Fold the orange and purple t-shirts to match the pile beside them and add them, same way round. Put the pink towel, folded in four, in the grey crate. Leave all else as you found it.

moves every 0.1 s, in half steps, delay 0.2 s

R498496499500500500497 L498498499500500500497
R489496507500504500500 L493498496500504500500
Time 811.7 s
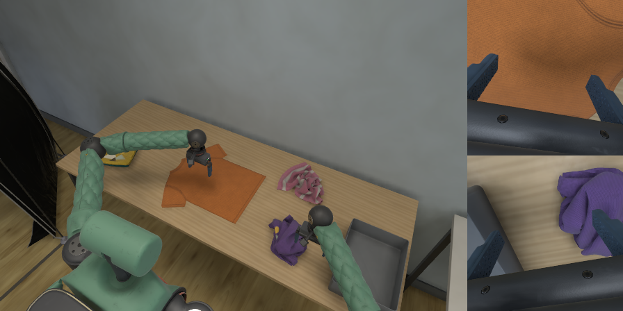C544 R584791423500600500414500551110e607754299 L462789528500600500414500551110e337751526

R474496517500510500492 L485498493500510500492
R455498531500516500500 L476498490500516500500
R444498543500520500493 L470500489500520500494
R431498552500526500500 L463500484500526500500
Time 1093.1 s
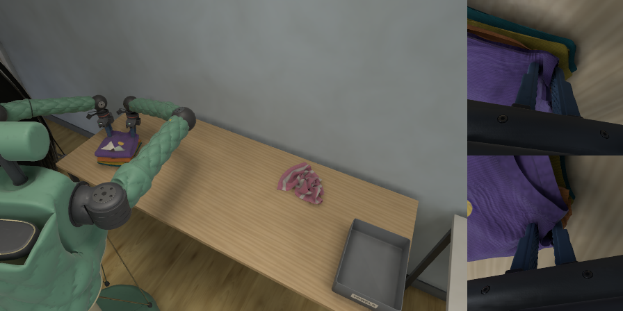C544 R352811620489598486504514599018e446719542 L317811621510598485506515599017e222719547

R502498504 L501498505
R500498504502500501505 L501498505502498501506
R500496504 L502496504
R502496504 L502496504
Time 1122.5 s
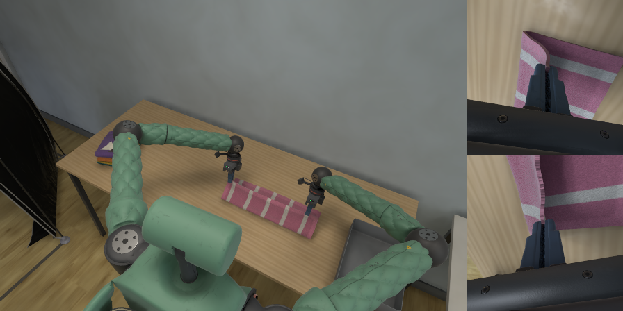C544 R593806476482595474545531584003e651712377 L502806526488595471546531583003e391710505

R519520535470500515500 L521520534471500517500e611544518
R520526533473500514500e443554578 L520526533474502517500
R520526533473498514500 L520526533475502515500
R519530530476498513500 L519530530476500513500
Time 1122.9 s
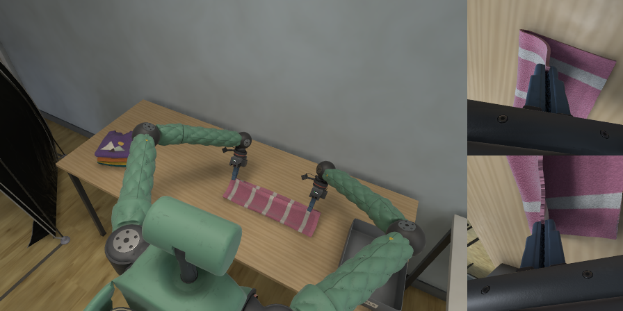C544 R598811484471585455540553575003e644720390 L506811534478585452541553574003e409715508

R516538528478500513500 L516536528478500513500
R515534525483500509500 L515532525482500510500
R512528519487500506500 L512528519489502507500
R509522512491498504500 L509522512492502505500
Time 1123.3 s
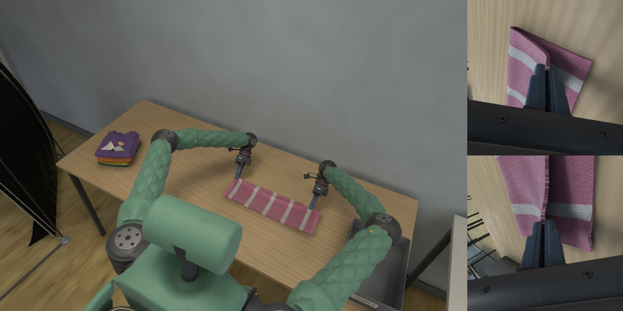C544 R602818491463572441533569564003e633730403 L510818541470573438536569563003e427724509

R506516509493498503500 L505514508493500503500
R503508502 L502506501496500502500
L500500500
R502496497500500500500
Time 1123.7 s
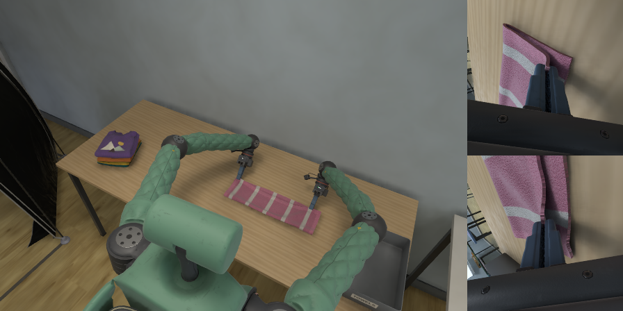C544 R603823495462567436531574560003e625736410 L512823544468567434534574558003e437732508

hold
R499498497
hold
L498498499
R499498497
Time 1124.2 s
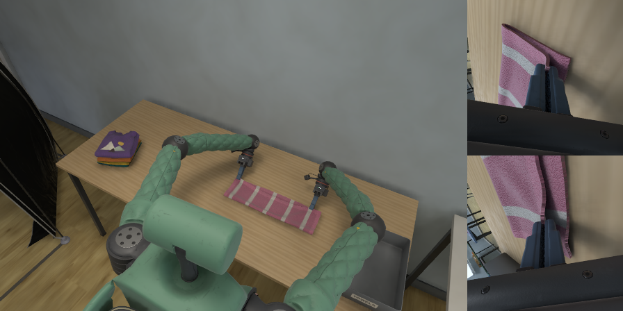C544 R603823495462567436531574560003e624737410 L512823544467567434534574558003e438732508

L500496500
hold
hold
hold
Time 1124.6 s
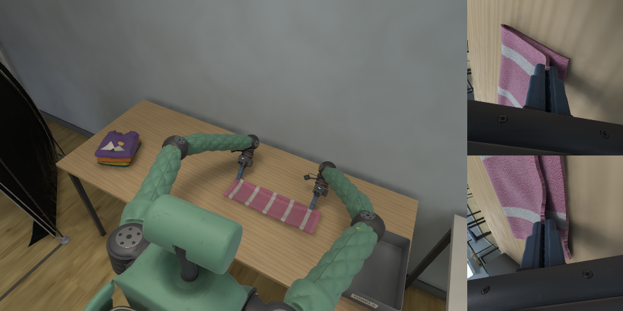C544 R603823495462567436531574560003e624737410 L512823545467567434534574558003e438732508

R501496498 L498496499
R503494502 L499494502
R507492504 L501492505
R508494507 L503492507
R508496510 L504496509
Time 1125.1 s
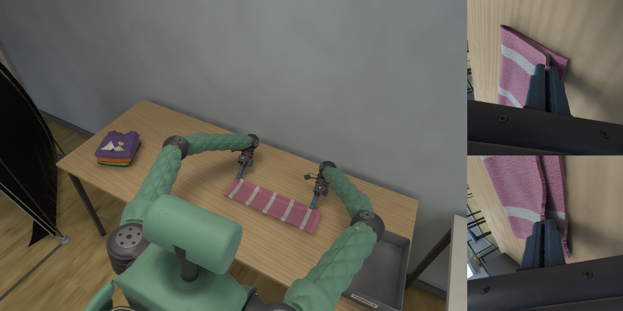C544 R604823495462567436531574560003e624737411 L512823546467567434534574559003e439733508

R508498510 L504498509
R508500507 L505500508
R507504504 L502502504
R503504502 L502504501
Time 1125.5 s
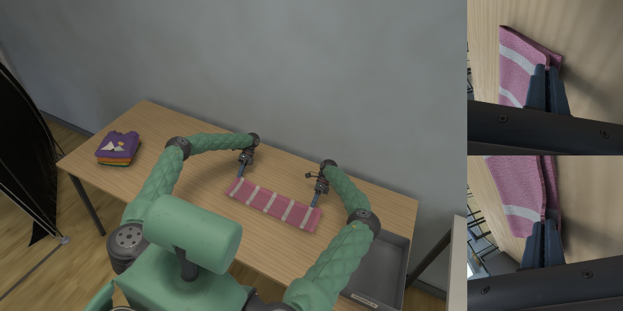C544 R606823498462567436530574560003e621738413 L513823548467567434534574558003e441733507

R502502501 L502502501
R501500498
hold
hold
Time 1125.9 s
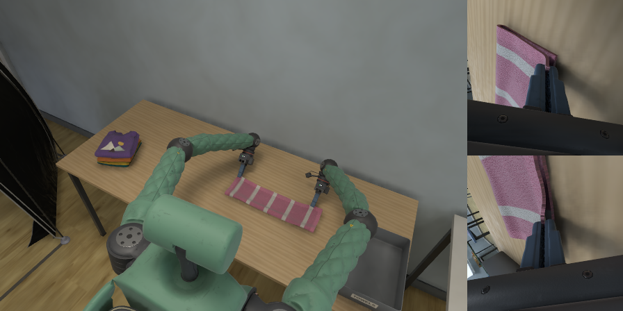C544 R606824499462567436531574560003e619739414 L513824549467567434534574558003e443735507

hold
R500498496500500500510 L499496497500500500510
R500498496500500500507 L499496497500500500507
hold
hold
